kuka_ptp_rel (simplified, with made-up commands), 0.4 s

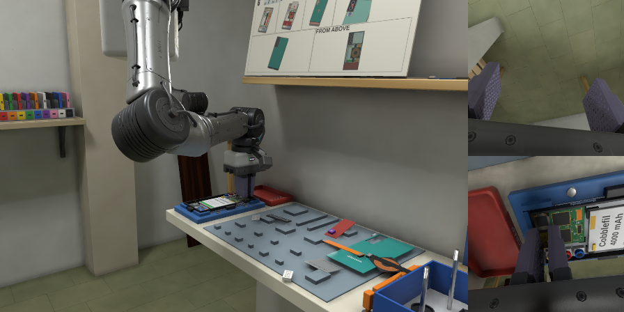R joints -1 44 -45 126 29 -91 -65, 256 -220 32, 0 0 -100, -87 -50 0, 9. L joints -19 52 -45 139 17 -86 62, 140 235 49, 0 0 -100, 0 100 0, 94. Torso joints 459. Base. Camera 122 -1128 314, 11 97 -21, 99 -11 1

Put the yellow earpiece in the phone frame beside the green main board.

R: PTP_REL {A1 0.08, A2 0.04, A3 -0.04, A4 0.14, A5 -0.07, A6 -0.21, A7 0.08}
R: GRIP(13.1)
